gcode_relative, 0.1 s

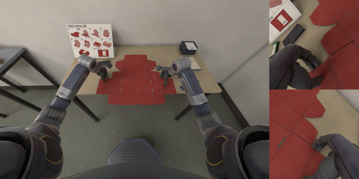R 560 -216 781, -13 0 -99, 99 0 -13, 76, tips 15 2 125, 24 94 126, 7 92 125, -10 40 66, -21 39 60. L 583 225 777, -13 0 -99, -99 0 13, 21, tips 15 -29 124, 24 -65 126, 6 -65 125, -10 -40 66, -21 -39 59. Base. Head 0 55. Camera 105 0 1318, 57 0 -82, 0 -100 0

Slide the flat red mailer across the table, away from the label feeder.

T1 G91 G1 X-1.9 Y0.0 Z0.1 A0.0 B0.0 C0.0 S73.7
T2 G91 G1 X-2.2 Y-0.2 Z0.0 A0.0 B0.0 C0.0 S20.6
